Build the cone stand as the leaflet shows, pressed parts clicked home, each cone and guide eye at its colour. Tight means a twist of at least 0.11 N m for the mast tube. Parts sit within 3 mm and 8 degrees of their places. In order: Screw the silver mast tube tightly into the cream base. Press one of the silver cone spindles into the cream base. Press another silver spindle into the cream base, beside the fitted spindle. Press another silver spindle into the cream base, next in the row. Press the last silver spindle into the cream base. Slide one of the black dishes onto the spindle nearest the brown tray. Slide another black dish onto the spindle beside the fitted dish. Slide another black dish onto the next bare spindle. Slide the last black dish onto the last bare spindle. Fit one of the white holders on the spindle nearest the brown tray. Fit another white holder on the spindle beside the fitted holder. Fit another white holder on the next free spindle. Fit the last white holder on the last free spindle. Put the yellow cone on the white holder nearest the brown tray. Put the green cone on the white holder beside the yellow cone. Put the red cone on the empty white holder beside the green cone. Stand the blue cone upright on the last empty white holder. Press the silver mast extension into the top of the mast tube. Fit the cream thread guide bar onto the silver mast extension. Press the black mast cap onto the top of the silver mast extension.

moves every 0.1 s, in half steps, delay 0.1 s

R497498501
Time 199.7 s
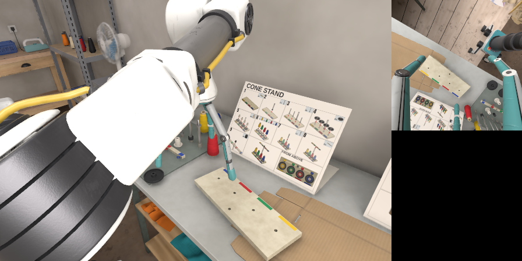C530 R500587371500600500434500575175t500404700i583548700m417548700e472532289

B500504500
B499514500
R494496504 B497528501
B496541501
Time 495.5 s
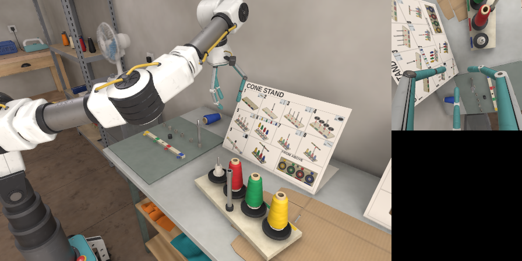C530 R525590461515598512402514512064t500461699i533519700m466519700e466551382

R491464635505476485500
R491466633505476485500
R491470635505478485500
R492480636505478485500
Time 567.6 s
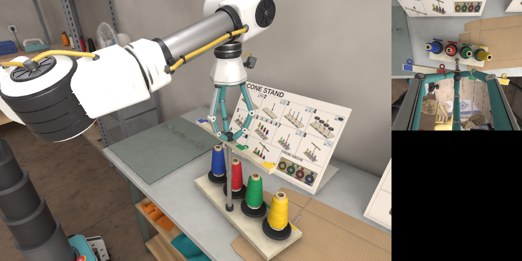C530 R519586391501600500518500402012t500489697i512508698m490506697e450532337

hold
hold
hold
R497510501
R497502501
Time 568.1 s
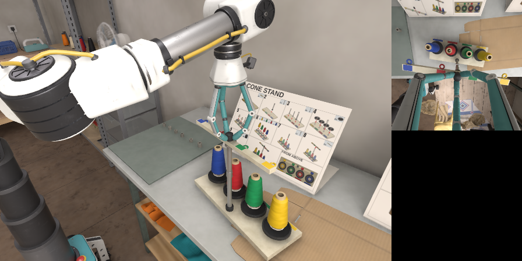C530 R519586391501600500518500402012t500489696i512508697m490505697e450532337

R497494501
R497488501
R496486500
hold
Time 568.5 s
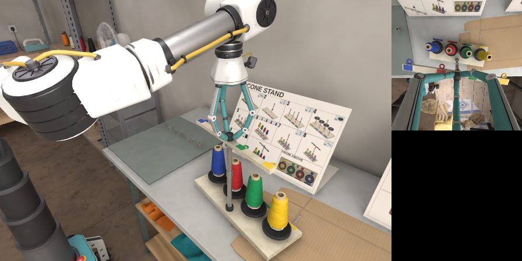C530 R519586391500600499518499402012t500488697i512508698m489505697e450532337

hold
hold
Rt500509497i487492495m513493495
Rt500501500i499500500m501500500
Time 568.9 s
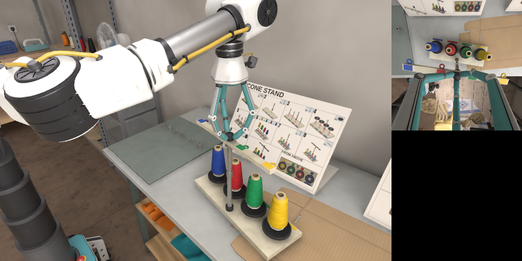C530 R519586391500600499518499402012t500488697i512507698m489505697e450532337

Rt500499500i501500500m499500500
Rt500499499i501501499m499500499
Rt500498499i501500499m499500499
Rt500498500i501501500m499501500
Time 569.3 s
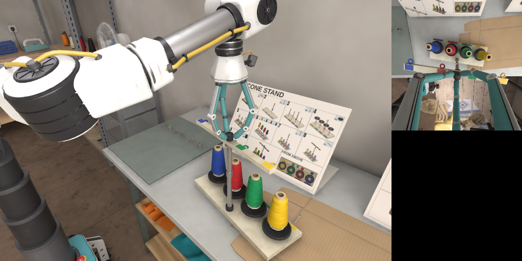C530 R519585391501600500518500402018t500486697i514509699m487507698e450532337

Rt500492502i506503501m493505501
Rt500492502i507504501m492505501
Rt500493502m493504501
Rm497502501
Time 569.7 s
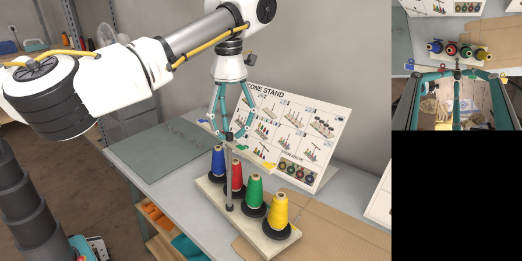C530 R519585391501600500519499402031t500478698i520512699m481510699e450532337

R497490501t500498501
R497476501
R496454500t500499500
R493434497
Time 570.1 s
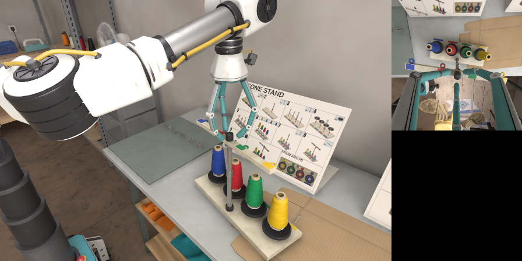C530 R519583391501600500519499402038t500475700i522513699m478512699e450531337

R480430486
R463442471
R442462454
R422478436
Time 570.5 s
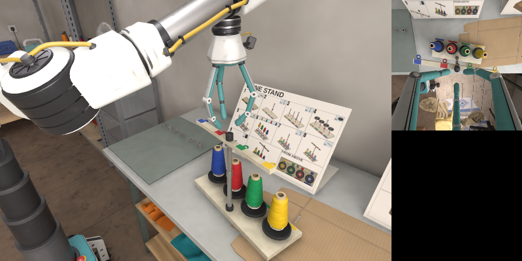C530 R517573389501600500519499402038t500474699i522513699m478512699e450529336

R413490427
R411494426501500503500
R418498434
R434498448
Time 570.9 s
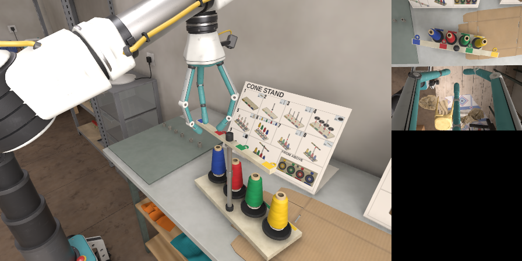C530 R504571377501600500519499402038t500474699i522513699m478512699e439526322

R451498463
R466496475
R477498482e480500482
R484498488
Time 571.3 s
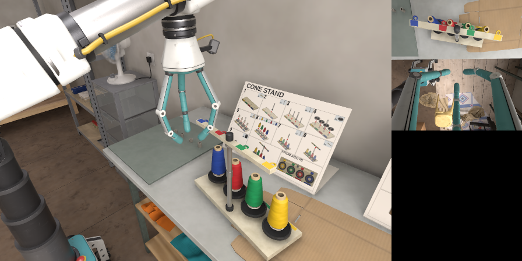C530 R494571369500600500519500402038t500474699i522513699m478512699e429523313

hold
R493496497
hold
hold
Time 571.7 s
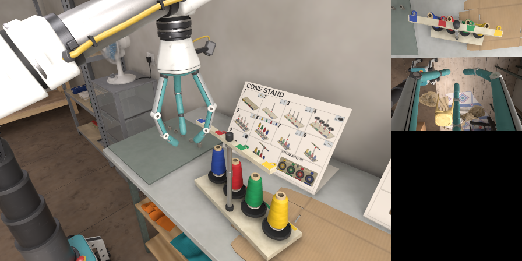C530 R493571368500600500519500402038t500474699i522513699m478512699e428523312

hold
hold
hold
hold
